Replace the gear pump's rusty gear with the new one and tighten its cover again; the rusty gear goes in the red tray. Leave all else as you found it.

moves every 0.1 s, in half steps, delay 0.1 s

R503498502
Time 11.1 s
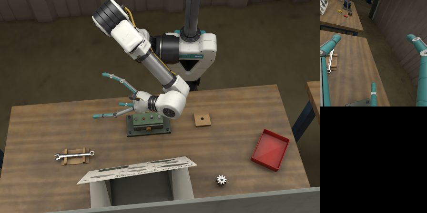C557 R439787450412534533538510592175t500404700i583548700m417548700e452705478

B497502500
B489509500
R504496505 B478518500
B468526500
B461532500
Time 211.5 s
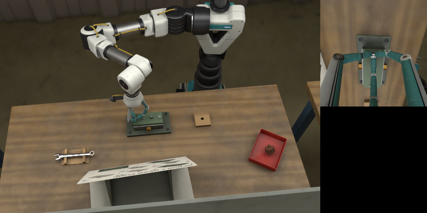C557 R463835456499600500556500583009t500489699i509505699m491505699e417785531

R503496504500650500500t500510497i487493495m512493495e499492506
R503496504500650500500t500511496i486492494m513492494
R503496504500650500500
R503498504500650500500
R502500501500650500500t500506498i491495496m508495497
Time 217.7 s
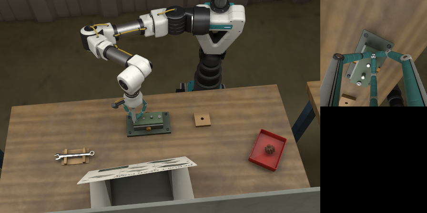C557 R463835456500600500500500600008t500489699i509505699m492505699e417785531

R503498504498628499500i484491493e499498506
R502502501500642500500t500506498i490495496m509495496
R502502501500648500500t500507498i489494496m511494496
R502502501500650500500t500508497i488493495m512493495
R502502501500652500500t500509496i486492494m513493494e498494508
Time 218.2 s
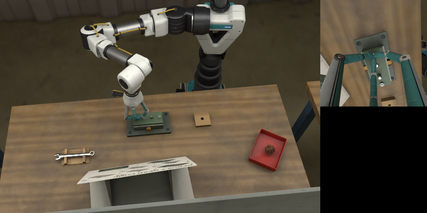C557 R463834456500600500579500562001t500493698i506503698m494503698e417785531

R501502503500652500500t500510496i485491493m515492493
R501502503500652500500t500511496i484490493m516491493
R501502503500650500500t500513495i482490492m517490492
R501502503500650500500i482489491m518490491
R501502503500650500500
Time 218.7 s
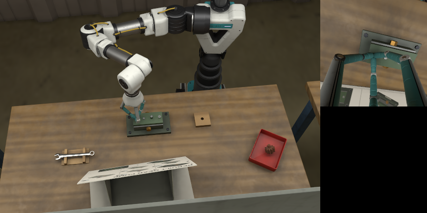C557 R463834455500600500592500460001t500493697i506504698m494503698e417784532

R503502504500650500500
R503502504500650500500e498498503
R503502504500652500500
R502502505500652500500
R502502505501650498500
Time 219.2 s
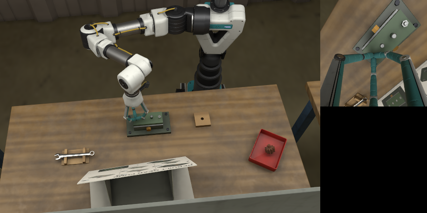C557 R463834455500600499509499400001t500493697i506504698m494503698e417784532

R503502504500650500500e499494506
R503502504500650500500
R504502505500650500500
R504502505500650500500
R504500505501650498500
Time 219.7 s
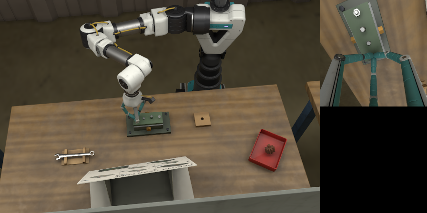C557 R463834455500600499417499444001t500494697i506504698m494504698e417783532

R504500505501652498500
R504500505500646500500
R505500503500614500500t500507497i488493495m512493495
R505500503500576500500t500497500i499499499m500500499e498498503
R503500502500542500500t500491502i507504502m492504502
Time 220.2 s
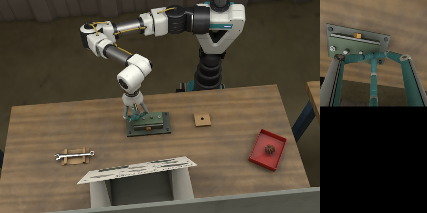C557 R463834456500600500407500536002t500493697i507503698m495505698e417783532

Rt500489503i508506502m490504502
R503500502t500490502i509507502m489504502
Rt500497501m496502501
Ri501500500
Rt500502500i499499500m501499500
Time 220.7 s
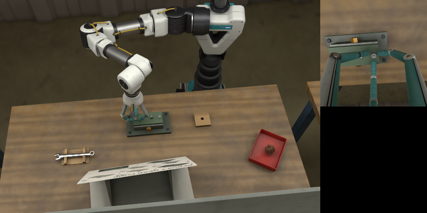C557 R463835456500600500412500548024t500482700i516510700m484509700e417783532

R502488501i498499500
R502472501
R497452498m501500500
R486438492
R481436489
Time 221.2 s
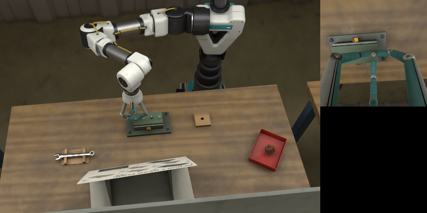C557 R462829455500600500412500548021t500483700i515509700m485508700e417781531

R479442488
R484458491
R493474496
R497488501
hold
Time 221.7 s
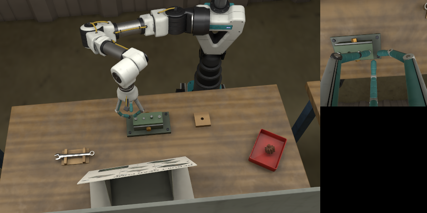C557 R459821453500600500412500548021t500483700i515509700m485509700e418780529

hold
hold
B499494500
B497485500
B496473500
B494463500
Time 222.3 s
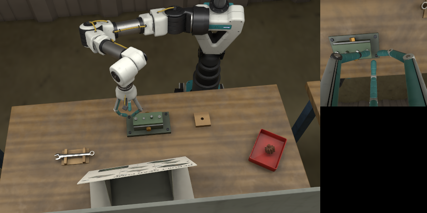C557 R454820454499600500412499548021t500483700i515509700m485509700e412780531

B493454500
B491448499
B490443499
B490441500
B490440500
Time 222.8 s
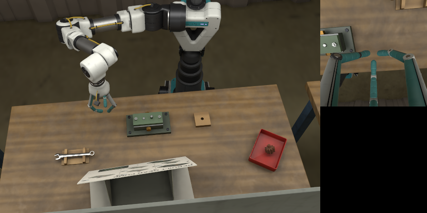C557 R424821460500600500412500548021t500483700i515509700m485509700e383780537

B490441499
B491444499
B492449499
B493456500
B494465500
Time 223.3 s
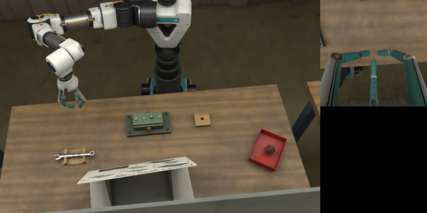C557 R394821466500600500412500548021t500483700i515509700m485509700e354779542

B496475500
B498486500
hold
hold
hold
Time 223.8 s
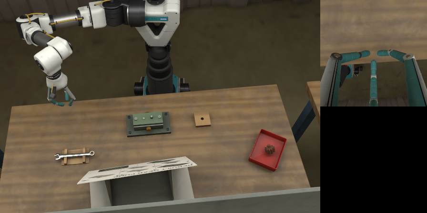C557 R388821468500600500412500548021t500483700i515509700m485509700e348779543

hold
hold
R496500503 B500500500
Rt500492502i507504502m493504502
Rt500469506i527515506m473516506
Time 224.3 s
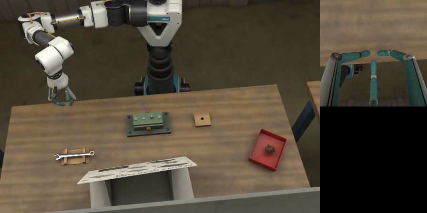C557 R388821468500600500412500548024t500482700i516509700m484509700e347779544

Rt500442504i550529504m449529504
Rt500438498i557533498m443533498
Rt500454494i542524494m458524494
hold
hold
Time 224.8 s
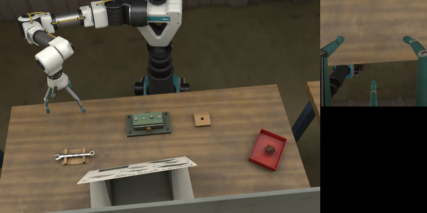C557 R388821468500600500412500548175t500405700i582547700m418547701e348779544

Rt500498499
R504496502499498502500t500501499i499500499m501499499
R504494497494480503500t500507499i494497499m506496499
R506490494490458506500t500512500i490494500m510494500
R508488490485436510500t500512500i490494500m510494500
R509488489481420514500t500513500i490494500m510494500
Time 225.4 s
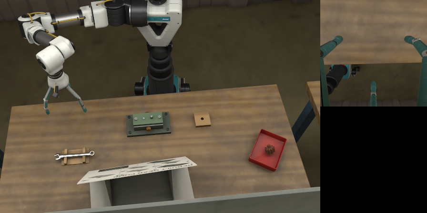C557 R388820467498600496407500536160t500414699i575543700m425543700e347780544

R510486485480414519500t500512500i490494500m510495500
R510486485481410522500t500512500i490494500m510495500
R510486485482410524500t500512500i490494500m510495500
R511486483483412527500t500512500i490494500m510494500
R509486484485412531500t500512500i490494500m510494500e494500519
